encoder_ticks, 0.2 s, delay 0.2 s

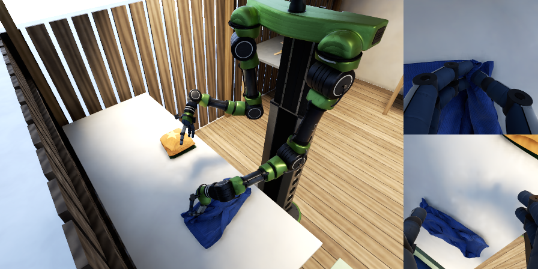R joints 41 -18 128 59 -84 115, 405 -305 202, 34 21 -92, -78 -49 -40, 118, tips 0 -68 145, 12 67 146, -12 67 147. L joints -12 8 82 50 -62 66, 614 21 86, 56 -17 -81, -18 -98 8, 0, tips 0 8 145, 12 -6 146, -12 -5 147. Torso joints 747. Base. Camera 919 590 1134, -43 -62 -66, -79 61 -5
2512,1842,3500,2722,1089,3359,118,0,-68,145,12,67,146,-12,67,147,1907,2136,2979,2615,1345,2801,0,0,8,145,12,-6,146,-12,-5,147,747,0,0,2048

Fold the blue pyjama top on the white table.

2511,1842,3500,2722,1089,3360,119,0,-68,145,12,67,147,-12,66,146,1906,2130,2936,2557,1431,2821,0,0,-15,132,12,12,137,-12,14,137,747,0,0,2048
